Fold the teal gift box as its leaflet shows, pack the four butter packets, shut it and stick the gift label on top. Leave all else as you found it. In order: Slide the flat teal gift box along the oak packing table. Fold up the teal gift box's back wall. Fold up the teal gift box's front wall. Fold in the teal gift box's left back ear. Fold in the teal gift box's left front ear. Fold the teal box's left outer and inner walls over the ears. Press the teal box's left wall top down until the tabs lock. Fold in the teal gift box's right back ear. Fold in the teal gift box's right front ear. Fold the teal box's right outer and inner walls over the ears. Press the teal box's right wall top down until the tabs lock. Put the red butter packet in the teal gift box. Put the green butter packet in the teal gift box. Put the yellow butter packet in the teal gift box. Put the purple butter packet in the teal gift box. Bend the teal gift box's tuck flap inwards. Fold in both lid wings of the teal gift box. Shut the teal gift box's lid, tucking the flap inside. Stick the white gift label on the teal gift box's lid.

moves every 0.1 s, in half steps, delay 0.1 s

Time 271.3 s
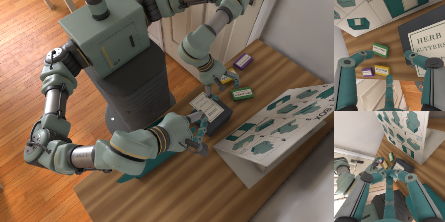C564 R514629304568555548454583468000t500493646i506505647m493505646e412627288 L545671357551586496447527420078t500547646i541477646m460477647e554612417

L647528534494454500500
L605520522497468500500
L556510511498482499500
hold
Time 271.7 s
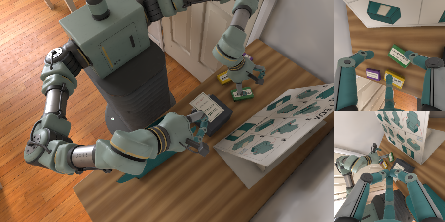C564 R515629305568556548454583468000t500493646i506505647m493505646e412627288 L569676363549587507469525408078t500547646i541477646m460477647e559618427

hold
hold
hold
hold
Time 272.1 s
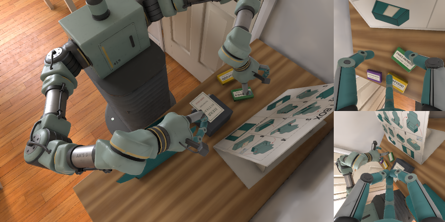C564 R514629305568556548454583468000t500493646i506505647m493505646e412627288 L571676364549587509472525407078t500547646i541477646m460477647e560618427

hold
L496498499
hold
L496498499
hold
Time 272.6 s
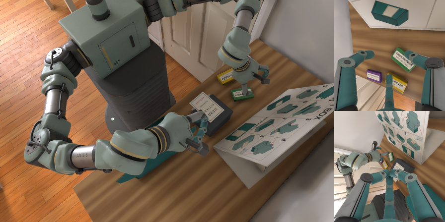C564 R514629305568556548454583468000t500493646i506505647m493505646e412627288 L571676363549587509472525407078t500547646i541477646m460477647e559618426

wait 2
L496534499
L493566499
L494580500
L497568500
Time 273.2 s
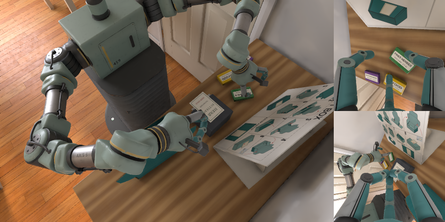C564 R514629305568556548454583468000t500493646i506505647m493505646e412627288 L571681363549587509472525407078t500547646i541477646m460477647e560621426

L499554502
L497544500
L499530502
hold
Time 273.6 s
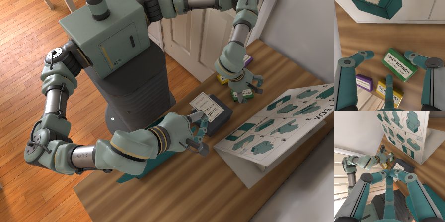C564 R514629305568556548454583468000t500493646i506505647m493505646e412627288 L571691363549587509472525407078t500547646i541477646m460477647e562627424

hold
Lt500496500i496502500m504502500
Lt500488500i490506500m510506500
Lt500488500i490506500m510506500
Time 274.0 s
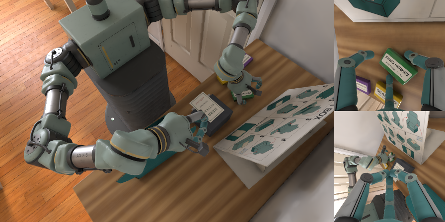C564 R514629305568556548454583468000t500493646i506505647m493505646e412627288 L571694363549587509472525407074t500545647i539477646m461477647e562629424

Lt500499500i498501500m502501500
Lt500496499i494503499m506504498
Lt500493498i491505498m510507497
Lt500490498i488507497m512507497
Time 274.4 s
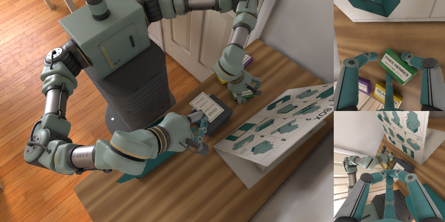C564 R514629304568556548454583468000t500493646i506505647m493505646e412627288 L571694363549587509472525407058t500538646i531482646m468481646e562629424

Lt500490498m511507497
Lt500489498i494503498m510509497
Li497502499m508511497
Lm508512497
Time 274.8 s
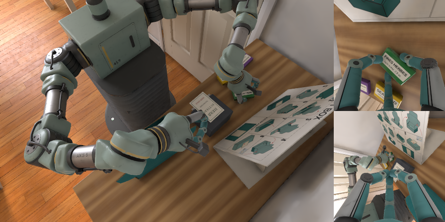C564 R514629305568556548454583468000t500493646i506505647m493505646e412627288 L571694363549587509472525407047t500535646i521488643m472480646e562629424

hold
Lt500492498i501499501m506511498
L497486500t500493498i503498501m505511498
L497468500t500494498m505510498
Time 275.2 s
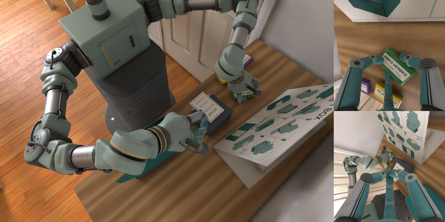C564 R514629305568556548454583468000t500493646i506505647m493505646e412627288 L571694363549587509472525407046t500535646i520489643m471480646e562629424

L485436495i503499501m505509498
L466400487m506509498
L436384474500510500500t500491498i498501500m508511497
L404392462500522500500i497502499m509511496e466436457
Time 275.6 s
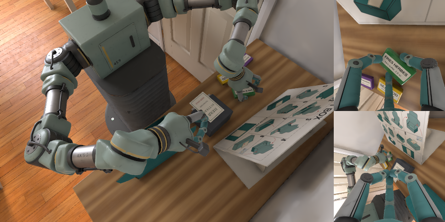C564 R515629305568556548454583468000t500493646i506505647m493505646e412627288 L568683362549587508472525407049t500536646i523487644m470481647e559620423

L379414451500534500500t500490498
L367436443500540500500t500491498
L359454440500544500500m508511497
L358466435500544500500t500492498i501499500m507510497
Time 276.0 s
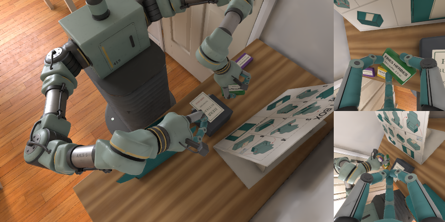C564 R514629304568556548454583468000t500493646i506505647m493505646e412627288 L549669353550587499455525414046t500536647i520489644m471481646e552611413

L355476433500544500500t500493498i502499501m506510498
L355484433500544500500i503498501m505509498
L356488431500544500500e435496404
L356494431500542500500i501499500e432504404
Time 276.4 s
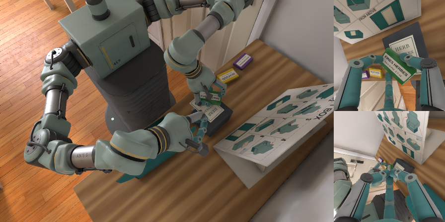C564 R514629304568556548454583468000t500493646i506505647m493505646e412627288 L525665341549586487435525428048t500536647i522487644m470481647e542607398

L359498428500542500500t500492498i499500500m507510497
L357502427499544502500t500491498i498501500m508511497
L360504424499544502500i497502499
L361508422499544502500
